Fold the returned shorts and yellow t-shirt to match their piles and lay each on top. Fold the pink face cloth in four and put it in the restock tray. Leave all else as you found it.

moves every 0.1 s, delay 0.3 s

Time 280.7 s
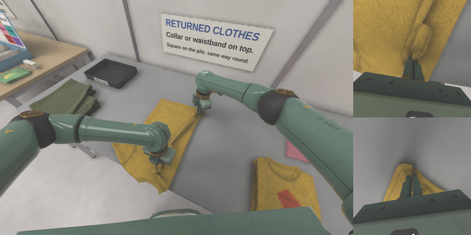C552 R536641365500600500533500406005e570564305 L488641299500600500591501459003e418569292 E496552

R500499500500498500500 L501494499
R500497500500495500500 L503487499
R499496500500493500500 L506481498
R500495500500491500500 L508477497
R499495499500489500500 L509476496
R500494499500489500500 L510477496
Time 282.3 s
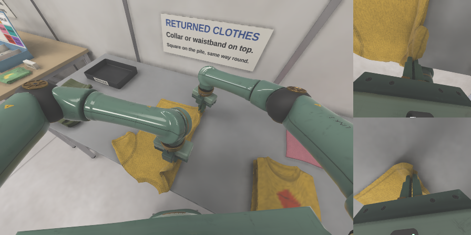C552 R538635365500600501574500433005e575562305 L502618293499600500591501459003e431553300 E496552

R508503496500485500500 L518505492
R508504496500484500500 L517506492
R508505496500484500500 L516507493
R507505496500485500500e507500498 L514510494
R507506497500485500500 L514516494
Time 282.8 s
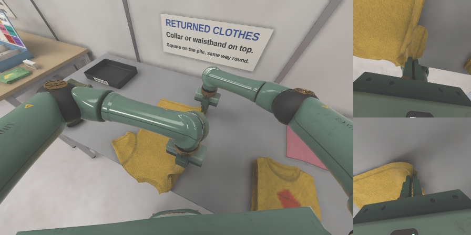C552 R541636363500600500590500457005e580563304 L512618289500600499591500459003e441554301 E496552

R507507497500484500500 L514521493
R506507497500486500500 L511520494
R504504498500490500500 L506514496
R500501499500500500500 L500504500
R497498501500510500500 L494495502
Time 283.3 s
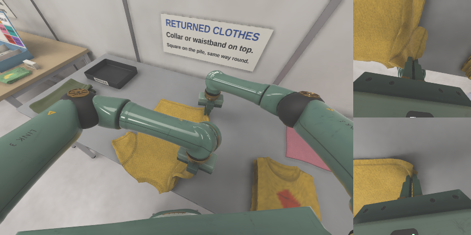C552 R545639361500600500599500485005e583565303 L519626286500600499591500459003e449560299 E496552

R494496502500515500500 L488489505
R493495502500516500500 L484486506
R493495502500516500500 L481485507
R492496503500516500500 L480486508
R492497503500516500500 L481491508e481495501
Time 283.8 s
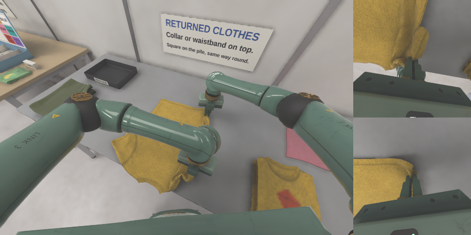C552 R544639362500600500598500478005e582565303 L518626287500600500591500459003e446559300 E496552

R493498503500516500500 L483496507e482499500
R495499502500516500500 L484501506e484503498
R495500502501515500500 L484504506
R494501502501515500500 L484506506
R494501502500516500500 L485508505
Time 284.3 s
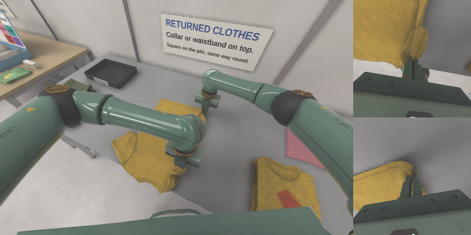C552 R541638363500600500588500453005e579564304 L509621290500600500591499459003e438556300 E496552

R495502501500516500500 L485510505
R496502501500516500500 L484511506
R497502501500516500500 L484512506
R496501502500515500500 L485513506501500500500
R496502501501515500500 L485515506
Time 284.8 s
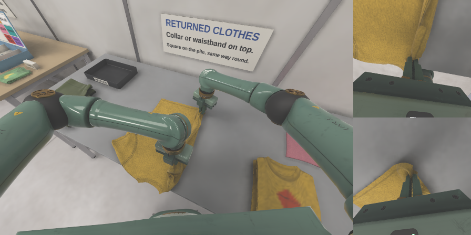C552 R538639364500600500572500430005e575564305 L501625294500600499591499459003e430559299 E496552

R497502501501515500500 L485517505
R498502501500514500500 L485519505
R497502501500513500500 L486520505
R497502500500511500500 L489518505
R499501500500509500500 L492514503
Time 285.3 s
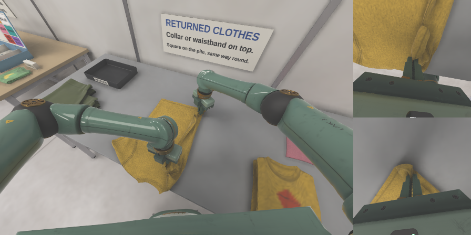C552 R537640365500600500549500413005e572565305 L493633297500600500591500458003e422563295 E496552

R500500500 L496507501
hold
hold
hold
hold
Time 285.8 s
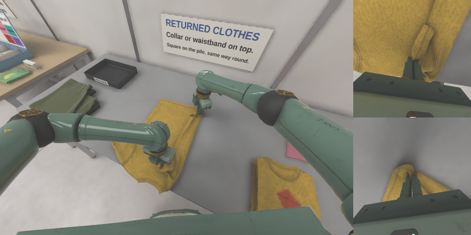C552 R536641365500600500533500406005e570565305 L488641299500600500591500459003e418568292 E496552

hold
L500499499
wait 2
L500499500
hold
R500499500500500500537 L500499500500500500540
L500500499500500500540
L500500499500500500540
R500500499 L500500499500500500512
hold
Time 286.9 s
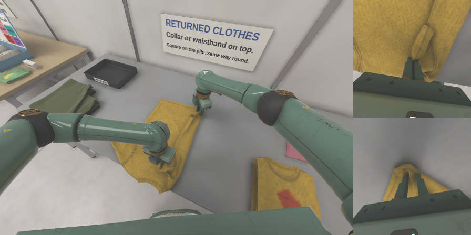C552 R536641366500600500533500406037e569565305 L488641299500600500591500459017e418568292 E496552

hold
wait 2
R500497500 L498497501
R499494502 L494494503
R499490503 L493490504
R500487503 L495488502
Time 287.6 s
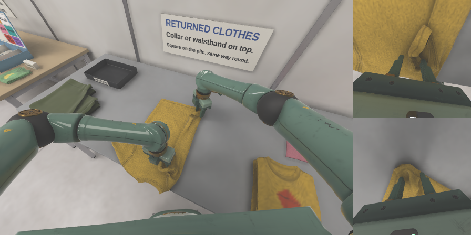C552 R536641365500600500533500406042e570565305 L487640299500600500591500459044e417568292 E496552

R504485502500499499500e507488502 L498486500500500501500
R507485500 L501485499500499501500
R510484499500498500500 L505485498
R513484497 L508485496500499500500
R515485497500498500500 L510486495
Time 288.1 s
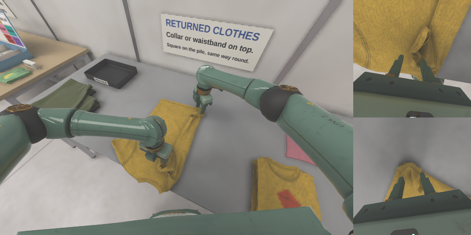C552 R536635367500600500534500406042e570562306 L485635300500600500591500459044e415564293 E496552

R515488496 L512488494500499500500
R511491497500499500500 L510492494
L505496497
hold
hold
